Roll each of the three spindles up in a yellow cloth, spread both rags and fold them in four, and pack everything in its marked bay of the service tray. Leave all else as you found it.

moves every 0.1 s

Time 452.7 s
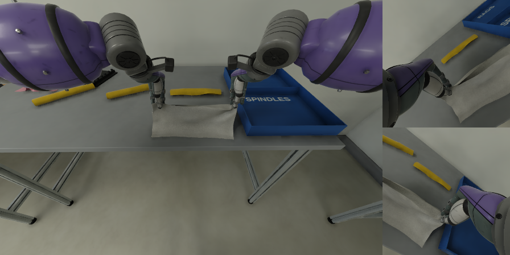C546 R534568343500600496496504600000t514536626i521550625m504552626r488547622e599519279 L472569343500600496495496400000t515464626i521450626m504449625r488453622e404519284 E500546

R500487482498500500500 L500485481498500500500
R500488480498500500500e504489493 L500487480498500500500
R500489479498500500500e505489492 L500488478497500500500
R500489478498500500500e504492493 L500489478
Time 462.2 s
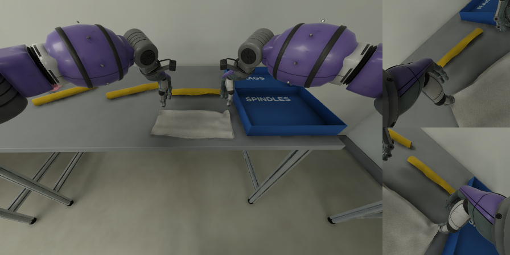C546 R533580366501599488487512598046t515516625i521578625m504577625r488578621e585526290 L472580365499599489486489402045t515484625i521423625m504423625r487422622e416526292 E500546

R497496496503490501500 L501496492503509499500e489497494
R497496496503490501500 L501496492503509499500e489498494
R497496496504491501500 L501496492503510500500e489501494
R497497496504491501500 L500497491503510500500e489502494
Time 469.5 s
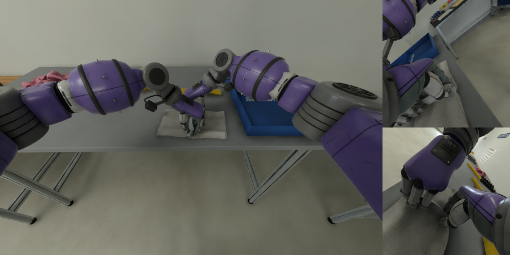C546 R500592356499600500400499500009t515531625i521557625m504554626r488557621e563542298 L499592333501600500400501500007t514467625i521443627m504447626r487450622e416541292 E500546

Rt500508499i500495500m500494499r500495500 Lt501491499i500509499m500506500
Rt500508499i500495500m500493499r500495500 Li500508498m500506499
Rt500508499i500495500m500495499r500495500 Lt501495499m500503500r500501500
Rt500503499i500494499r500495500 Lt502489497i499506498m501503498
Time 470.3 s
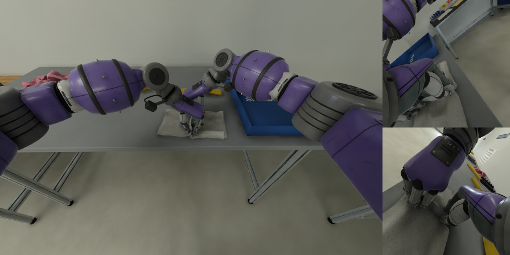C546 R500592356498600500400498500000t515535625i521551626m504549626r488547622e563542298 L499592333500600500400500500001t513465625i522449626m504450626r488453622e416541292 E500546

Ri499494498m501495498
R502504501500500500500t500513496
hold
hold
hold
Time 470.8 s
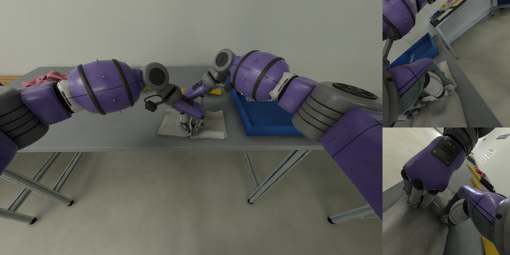C546 R500592356498600500400498500000t516536625i521552626m504549627r488547622e563542298 L499592333500600500400500500001t513465625i522449626m504450626r488453622e416541292 E500546

R502498501 L500498500
R503493501 L502492500
R507485501 L506485500m500505498
R510479500 L510480500e506487504
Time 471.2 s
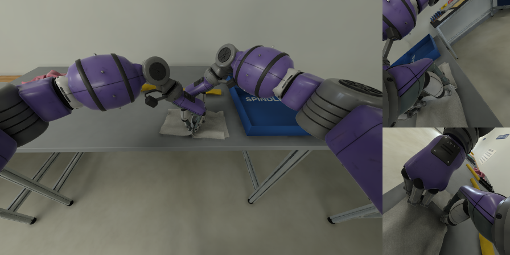C546 R502588356498600500400498500000t516536625i521552626m504548627r488547622e564541297 L501588333500600500400500500000t513464625i522449626m504449626r487453622e417540292 E500546

R513478500 L513478500
R515480500 L515479500
R517480500e511486499 L517481500
R517481500 L517481500
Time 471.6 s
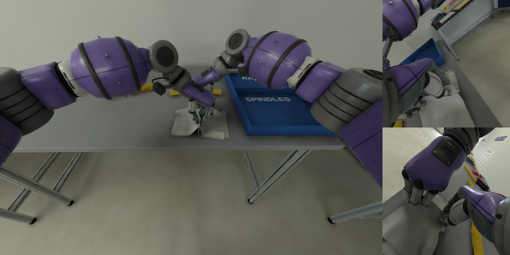C546 R508579356498600500400498500000t516536625i521552626m504548627r488547622e569536297 L507579333500600500400500500000t513465625i522449626m503450626r487453622e421534294 E500546

R518480500 L518480500
R518481500 L517481500
R517481500 L517482500
R518482500 L518481499
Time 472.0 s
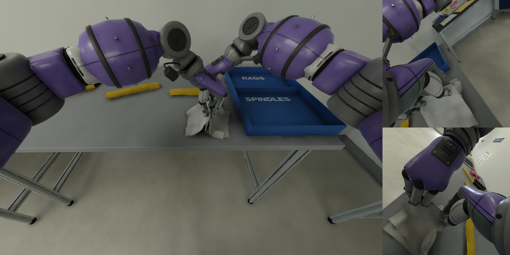C546 R515571356498600500400498500000t516536625i521552626m504548627r488547622e573532295 L514571333500600500400500500000t513465625i522449626m503450626r488453622e428530296 E500546

R519483500 L519482499e516487504
R519484500 L519483500e516487503
R520484500 L520484500e518488503
R521485500 L521485500
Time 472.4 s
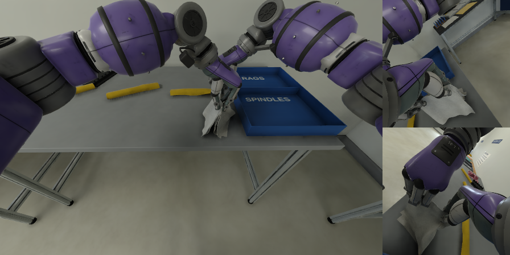C546 R523565356498600500400498500000t516536625i521552626m504548627r488547622e577529294 L522565333500600500400500500000t513465625i522449626m503450626r488453622e435526298 E500546

R521485501 L521486500
R521486500 L521486500
R517489500 L517488500
R513492500 L513492500
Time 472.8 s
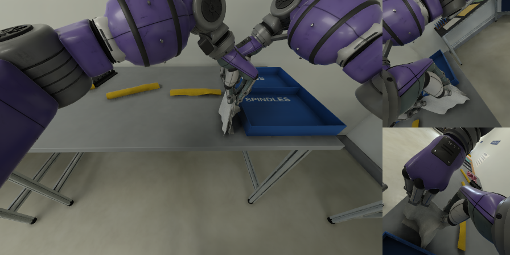C546 R532559356498600500400498500000t516536625i521552626m504548627r488547622e579526293 L531559333500600500400500500000t513465625i522449626m503450626r488453622e443523299 E500546

R506496500 L506497500
hold
hold
hold
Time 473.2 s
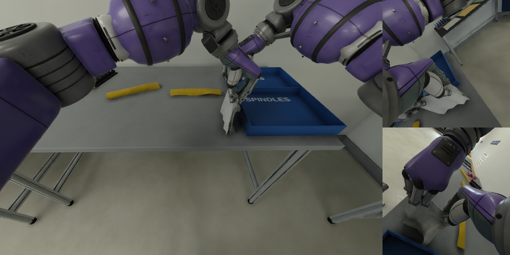C546 R533558356498600500400498500000t516536625i521552626m504548627r488547622e580526292 L532558333500600500400500500000t513465625i522449626m503450626r488453622e445522299 E500546

hold
hold
hold
hold
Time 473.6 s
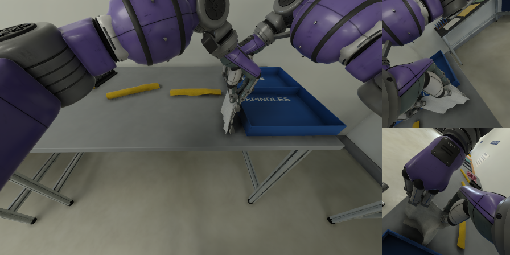C546 R533558356498600500400498500000t516536625i521552626m504548627r488547622e580526293 L532558333500600500400500500000t513465625i522449626m503450626r488453622e445522299 E500546

hold
hold
hold
hold
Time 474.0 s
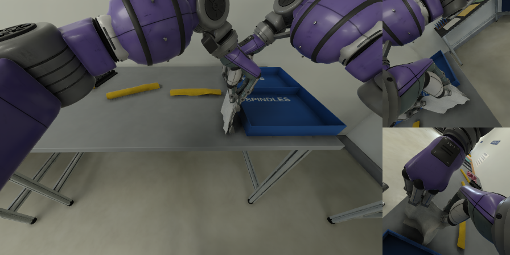C546 R533558356498600500400498500000t516536625i521552626m504548627r488547622e580526293 L532558333500600500400500500000t513465625i522449626m503450626r488453622e445522299 E500546

hold
hold
hold
hold
R502496501501500499500 L502495501501500499500
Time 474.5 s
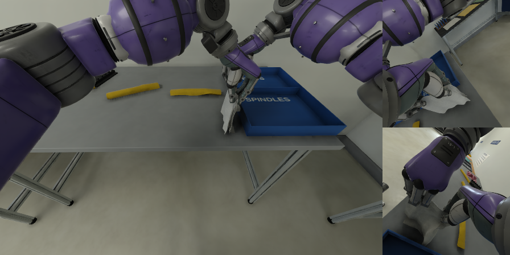C546 R533558356498600500400498500000t516536625i521552626m504548627r488547622e580526293 L532558333500600500400500500000t513465625i522449626m503450626r488453622e445522299 E500546

R504491502502500498500 L504490502501500497500
R507485503502500496500 L507485503502500496500
R509482504502500495500 L509483504503500495500
R511483505503500495500 L511483504503500495500
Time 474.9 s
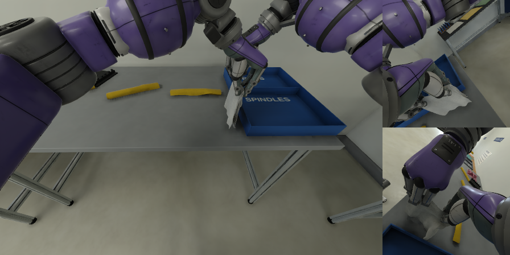C546 R536552358504600503400504500000t516536625i521552626m504548627r488547622e579522293 L535552335506600504400506500000t513465625i522449626m503450626r488453622e446521299 E500546

R514485505503500495500 L513485504503500495500
R517490504502500496500 L518491503502500496500
R520495503502500496500 L521496503502500497500e516497500
R522498503502500496500e504494497 L522498503502500497500e517498500
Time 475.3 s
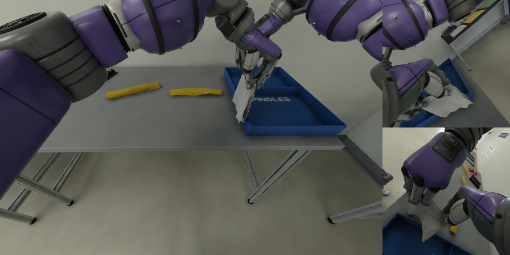C546 R543548360509599506400509500000t516536625i521552626m504548627r488547622e578518292 L542548336511599506401511501000t513464625i522449626m503450626r487453622e451520299 E500546

R522498503501500496500e502493496 L522498503501500496500e516500500
R522497503501501497500 L522497503501500496500
R522499503501501497500 L522499503502500497500e518498498
R523498503502500497500e502497499 L523498503502500497500e519494497
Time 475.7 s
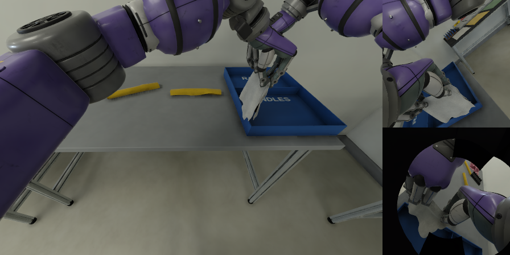C546 R552547361514599508401514501000t516536625i521552626m504548627r488547622e579516291 L552547337516598508401516501000t513464625i522449626m503450626r488453622e459519298 E500546

R523499503502500496500e501497498 L522499503502500497500e518493497
R521502503501500496500 L520501503502500497500e516496496
R516503502501500497500 L516503502501500497500e512499497
R509511502501500498500 L510510501501500497500
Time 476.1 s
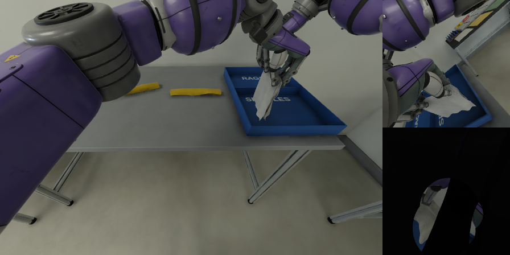C546 R562548362519598510402519502000t516536625i521552626m504548627r488547622e579515291 L561548339521597510402521502000t513464625i522449626m503450626r487453622e466517297 E500546

R504518501500500498500 L504518501
R498521501500500498500 L498521501500500499500
R494520500 L493520500499500499500
R488517500 L488517500
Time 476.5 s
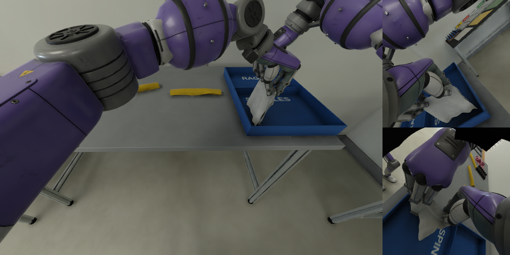C546 R561556362521597510402521502000t516536625i521552626m504548627r488547622e582519290 L559556339522597510403522502000t513464625i522449626m503450626r487453622e464522298 E500546

R483513500499500500500 L484514500499500499500
R480512500 L481512500
R479513500498500500500 L479512500498500500500
R480512501 L480512500
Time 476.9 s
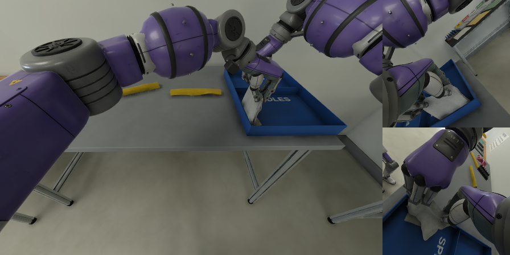C546 R552562362521597508402521501000t516536625i521552626m504548627r488547622e581522292 L552562339523597508403523501000t513464625i522449626m503450626r488453622e456526299 E500546

R481513501499500501500 L480513500
R481513500499500501500 L481513500499501500500
R482514500499500500500 L482514500498501500500
R483515500499500500500 L483515500498500500500
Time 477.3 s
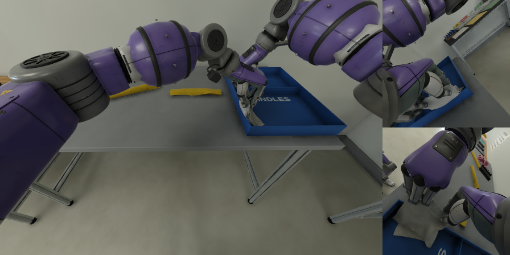C546 R545567362521598507402521501000t516536625i521552626m504548627r488547622e578525293 L544567339523597506403523502000t513464625i522449626m503450626r488453622e448530300 E500546

R483516500498500500500 L482516500498500501500
R482516501 L482516500498500501500
R483516501499500500500e492504503 L483516501498500500500
R483516500499500500500 L483516501e485508498
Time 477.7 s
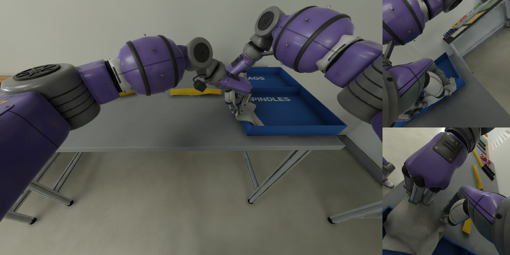C546 R537574362521598504402521501000t516536625i521552626m504548627r488547622e575528295 L536574339523597504403523501000t513464625i522449626m503450626r488453622e442535299 E500546

R483515500 L483515500499500500500e486506498
R483515500499500501500 L482515500498500500500
R482515500498500501500 L482516500498500501500
R482515501 L483515500
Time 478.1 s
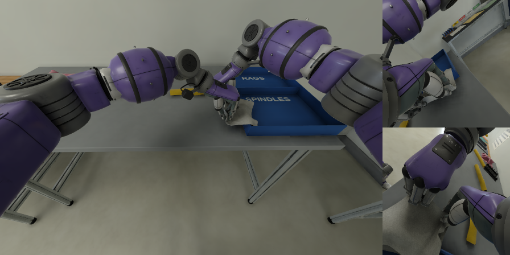C546 R530581362520598502402520500000t516536625i521552626m504548627r488547622e570531296 L529581339522597502403522500000t513464625i522449626m503450626r488453622e436538298 E500546

R482515501499500501500 L482515500498500501500
R482515500498500501500 L481514500498500501500
R482512500 L482512501
R480510500 L480510500499500501500
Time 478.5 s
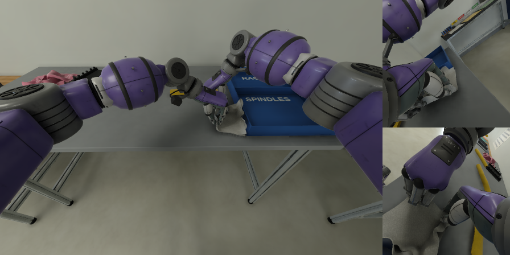C546 R523586362519598500402519500000t516536625i521552626m504548627r488547622e564534298 L522586339522598500402522500000t513464625i522449626m503450626r488453622e430542296 E500546

R479507501 L478507500e484502495
R477505501 L478505500e483500494
R478504500 L478505500e484502494
R482503500 L482504500e487503495
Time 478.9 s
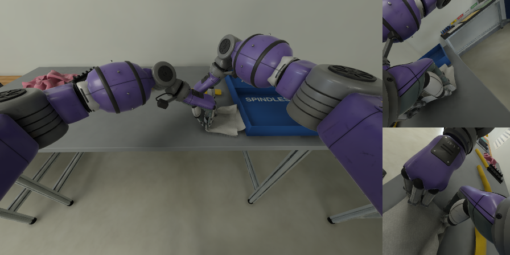C546 R513589362519598500402519500000t516536625i521552626m504548627r488547622e558535299 L512589339521598500402521500000t513464625i522449626m503450626r488453622e424543294 E500546

R488503500 L487503500e491503496
R493501500 Le495499498
L498500500
hold
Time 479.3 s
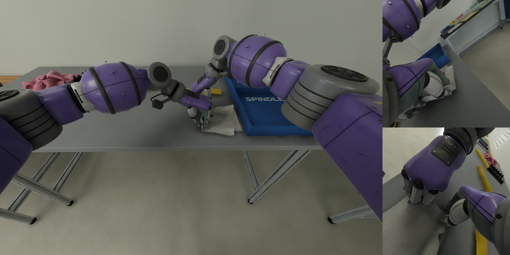C546 R510589362519598500402519500000t516536625i521552626m504548627r488547622e555535300 L509589339521598500402521500000t513464625i522449626m503450626r488453622e421543293 E500546

hold
hold
R498500500 L498500500i499506498
R497500500t500505498i500501499m500504499r499507501 L497500500t502494498i499499500m500497500r499493501
R496499500t500491499i500516501m499514500r499518501 L496499500t502508499i500485501m500483500r499482501
